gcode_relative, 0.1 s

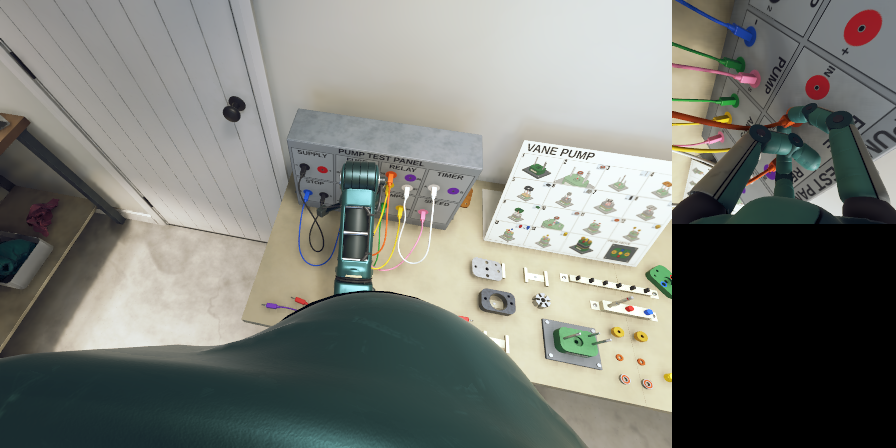R 582 109 1045, 78 9 -62, 61 7 79, 20, tips 0 29 105, 13 7 149, -10 6 148. Base. Head 18 61. Camera 92 22 1713, 47 15 -87, 32 -95 0

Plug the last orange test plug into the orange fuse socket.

G91 G1 X-0.3 Y-0.1 Z0.0 A0.0 B0.0 C0.0 S32.3
M100 (thumb) 0.0 -0.6 -1.2
M100 (index) 5.0 3.0 0.5
M100 (middle) -4.5 2.5 0.5
